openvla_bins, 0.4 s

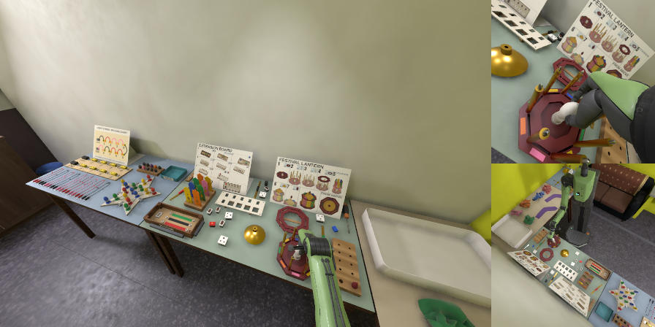R 244 377 735, 0 82 57, 22 -56 80, 16, tips 13 25 124, 15 67 126, 7 45 69, -10 42 62. Base. Camera 1609, 0 -82 -58

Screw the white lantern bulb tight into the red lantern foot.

128 128 128 128 128 128 58 122 117 130 131 139 130 128 128 128 128 128 128 128 128 128
